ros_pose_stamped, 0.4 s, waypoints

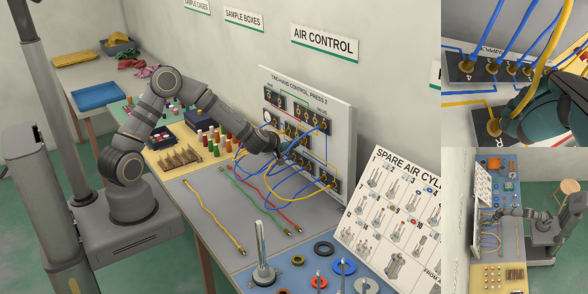R 624 -26 182, 99 -7 -10, -1 77 -64, 0, tips 13 35 103, 18 46 105, 4 41 102. Base. Camera -86 -1079 881, 34 81 -48, 89 -44 -12
pose: {position: {x: 0.6244, y: -0.0256, z: 0.1821}, orientation: {x: -0.231, y: 0.703, z: -0.253, w: 0.623}}
gripper: {position: 0.0000}
thumb: {thumb_x: 0.0131, thumb_y: 0.0345, thumb_z: 0.1032}
index: {index_x: 0.0180, index_y: 0.0462, index_z: 0.1051}
middle: {middle_x: 0.0038, middle_y: 0.0415, middle_z: 0.1024}
base: {forward: 0.0000, left: 0.0000, turn_left: 0.000}

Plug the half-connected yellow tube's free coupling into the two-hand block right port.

pose: {position: {x: 0.6291, y: -0.0247, z: 0.1839}, orientation: {x: -0.229, y: 0.696, z: -0.256, w: 0.630}}
gripper: {position: 0.0064}
thumb: {thumb_x: 0.0132, thumb_y: 0.0267, thumb_z: 0.1041}
index: {index_x: 0.0182, index_y: 0.0513, index_z: 0.1048}
middle: {middle_x: 0.0038, middle_y: 0.0529, middle_z: 0.1051}
base: {forward: -0.0002, left: 0.0001, turn_left: 0.000}
